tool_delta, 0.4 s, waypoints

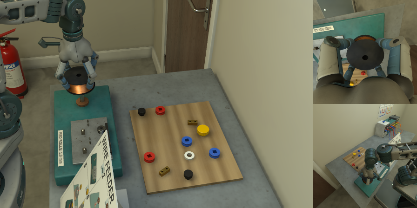R -240 794 999, 0 100 0, 67 0 74, 84, tips 0 -50 157, 52 0 157, 0 52 157, -51 0 157. Base. Camera 959, 1 67 74, 100 -2 0

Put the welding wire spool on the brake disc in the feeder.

R500499505500500500486t500529491i457500483m500456484r543500483 B500500500
